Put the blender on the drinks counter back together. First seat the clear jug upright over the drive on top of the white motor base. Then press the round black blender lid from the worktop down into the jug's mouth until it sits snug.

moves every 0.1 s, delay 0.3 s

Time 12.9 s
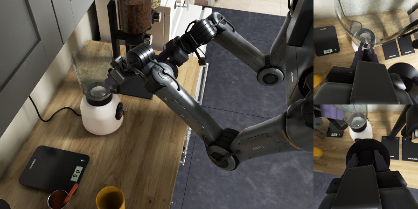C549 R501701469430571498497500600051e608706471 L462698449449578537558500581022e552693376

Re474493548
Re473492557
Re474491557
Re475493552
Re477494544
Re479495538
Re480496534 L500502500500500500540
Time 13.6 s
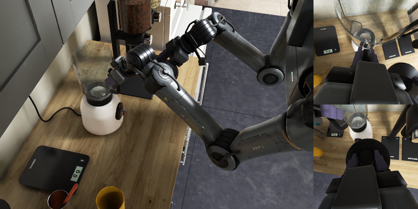C549 R501701469430571498497500600051e608706471 L462698449449578537558500581022e552693376

Re480496530 L500502500500500500540
R500499500e467484586 L500502500499500500540
Re469463618 L499500502500500500537
hold
hold
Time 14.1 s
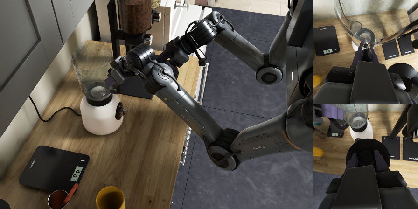C549 R501700468429570498498500600051e601702489 L462698448449578536558500581036e552693376

R500500496499499500500e498499504
R499495500e490487521
R499492502e481471540
R499488502e471450554
R500483502e466438553 L500500499
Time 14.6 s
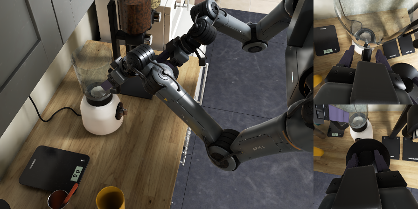C549 R501700468429571497497501600051e596693510 L462698449449578536558500581066e552694376

R500478505e467433544 L501497498
R500475505e472434533 L503495497
R499474505e478439523 L504494497
R497472504500500500500e481444514 L505493496
R490464504e480443508 L507490493
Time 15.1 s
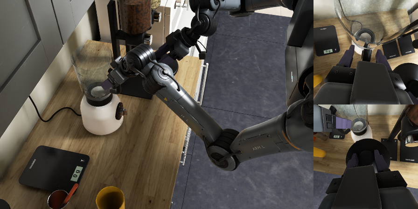C549 R501692469429570498497500600051e583668532 L462698449449578537558500581066e552694376

R481457502e479442502 L509487490
R469460498e479448494 L509486488
R459469494500500500500e478456490 L509487486500499500500
R454479491e477462484 L509489485500498500500e504502494
R452487489e477469480 L508490484e505499493
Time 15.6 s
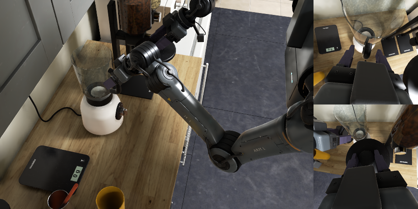C549 R495672472429571498497500600051e569631539 L466692445449578537558500581066e554696375

R449492488e476482477 L506489483500498500500e505500494
R450498487e475496474 L507493482e504504494
R450500486500500501500 L507491478500497500500e504504493
R451503486e474507471 L506491474500496500500
R457507487e477510472 L506492467500495500500
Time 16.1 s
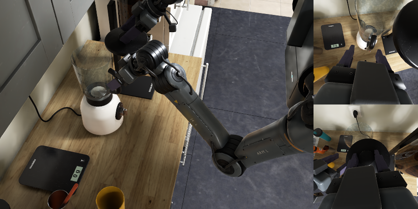C549 R471664467430571498498500600051e558618531 L470686437448578535556500583066e556697372

R465509489500500500500 L506492463500495500500e507506489
R479508494 L505495469500495499500e507503490
R491505497 L502496479500496500500e505501493
L501500489e501501496
Le499500498
